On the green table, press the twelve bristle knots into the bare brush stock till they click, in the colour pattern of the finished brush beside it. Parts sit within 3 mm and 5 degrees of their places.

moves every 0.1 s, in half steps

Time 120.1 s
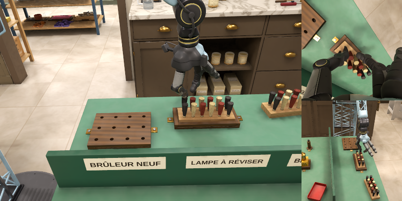C536 R526616425506600505570492571020t500481672i530624657m500524678r470621660e444464413

Rt500490505
Rt500487506
Rt500485507
R501526503t500481507m500503500
R504506505t500475507m500506500
R507484508501496498500t500469506m500509500e492488502
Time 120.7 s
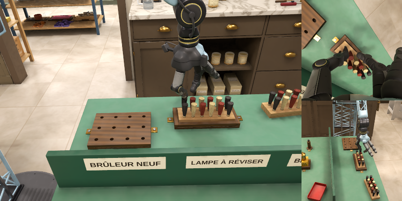C536 R526616426505600505570493571027t500476674i530624657m500526678r470621660e443464413

R504472505501484498500t500467504m500511500e488482498
R494462499500472500500t500469501m500511500e486476488
R486454492497464501500t500492498m500512500
R478452490497462501500t500502498m500511500
R470452488497462501500t500507498
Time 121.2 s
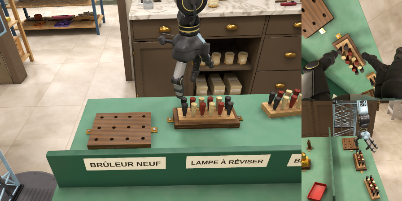C536 R525607425504600505552494585073t500446677i530624657m500542678r470621660e439457411

R463456484496464502500t500505499
R461458483496464502500
R458464481496464502500
R454468481496462502500
R455470479496462502500
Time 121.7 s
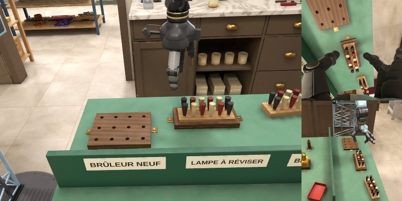C536 R515597421502600503523497597073t500451676i530624657m500546678r470621660e432447405

R463478484495462504500
R473486487495466504500
R483494493496478502500
hold
hold
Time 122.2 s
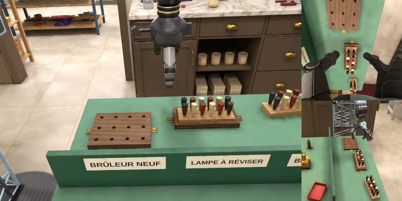C536 R508593418500600500499500600072t500451676i530624657m500546678r470621660e428443402

hold
hold
hold
hold
hold
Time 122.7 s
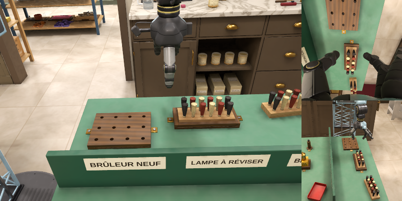C536 R509593418500600500500500600072t500451676i530624657m500546678r470621660e428443402

hold
hold
hold
hold
